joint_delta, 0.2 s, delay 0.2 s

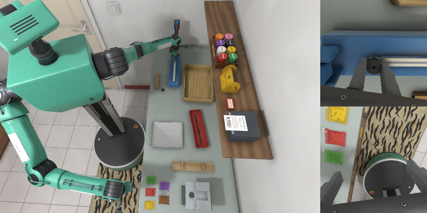R joints 50 3 -66 74 46 -96 60, 570 74 195, 0 0 -100, 0 -100 0, 110. L joints -50 18 90 55 52 -79 -48, -319 751 90, 1 0 -100, 82 -57 1, 23. Torso joints 866. Base. Camera 678 285 1229, -45 13 -88, 35 94 -4

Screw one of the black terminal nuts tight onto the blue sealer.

L500499497504501499492517 B500500500
